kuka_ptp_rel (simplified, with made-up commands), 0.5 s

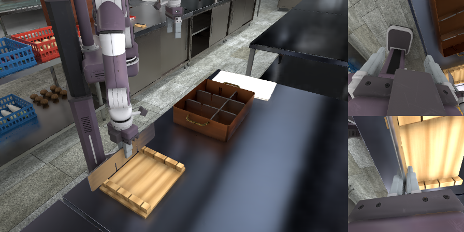R joints 104 33 33 95 -1 19 42, -32 -549 92, -1 -1 -100, 57 -82 0, 10. L joints -41 24 -11 112 0 55 41, 344 -61 337, 0 0 -100, 0 -100 0, 94. Torso joints 772. Base. Camera -114 -1187 685, 31 76 -57, 93 -38 1

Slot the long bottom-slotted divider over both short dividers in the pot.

R: PTP_REL {A1 -5.49, A2 -14.91, A3 -4.63, A4 8.26, A5 0.24, A6 11.36, A7 5.20}
R: GRIP(0.0)
L: PTP_REL {A1 -0.09, A2 0.13, A3 -0.02, A4 -0.18, A5 -0.03, A6 0.11, A7 0.10}
